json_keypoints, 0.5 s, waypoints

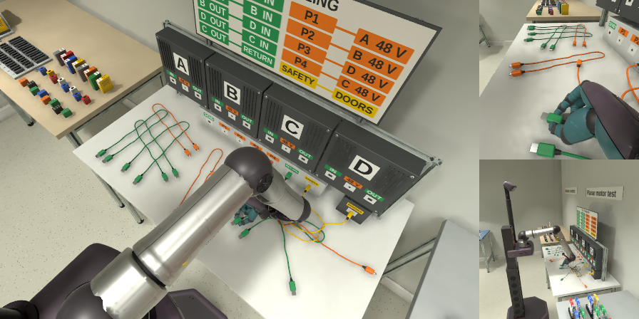R 477 16 825, -53 23 -82, 39 92 0, 4, tips 16 33 124, 16 58 126, 7 44 64, -10 41 57, -22 42 51. Base. Camera 155 -194 1760, 46 32 -83, 60 -80 3
{"arm": {"points": [541.0, -11.2, 922.4, 472.5, 5.1, 824.5, 481.8, 26.9, 824.5], "thumb": [15.9, 32.7, 124.4], "index": [15.7, 58.5, 125.6], "middle": [6.8, 44.3, 63.5], "ring": [-10.2, 41.4, 56.6], "little": [-21.7, 41.6, 51.3]}, "base": [0.0, 0.0, 0.000]}

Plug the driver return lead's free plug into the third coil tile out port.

{"arm": {"points": [466.1, 23.5, 955.6, 399.8, 45.7, 857.6, 408.8, 63.5, 857.6], "thumb": [17.2, 47.8, 119.9], "index": [18.1, 43.9, 120.3], "middle": [6.8, 45.3, 62.4], "ring": [-10.2, 42.9, 55.7], "little": [-21.3, 41.7, 50.7]}, "base": [0.1, 0.0, 0.000]}
